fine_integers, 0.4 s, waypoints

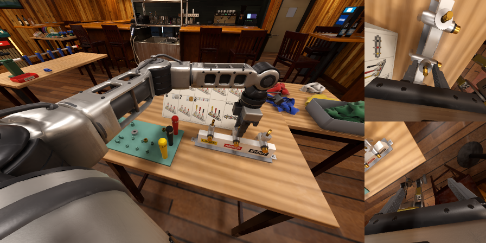R 377 -281 311, 0 0 -100, 0 -100 0, 110. L 503 52 118, 0 0 -100, -91 -41 0, 38. Base. Head 34 42. Camera 109 47 456, 61 42 -67, 57 -82 0
37680,-28139,31067,-31408,7,7,11000,50293,5216,11769,26335,-17103,31,3800,0,0,0,6017,7346

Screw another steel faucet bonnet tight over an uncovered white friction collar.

37676,-28145,31056,-31408,6,12,11000,50254,5239,11770,31042,-4807,38,3800,15,-1,6,5997,7334
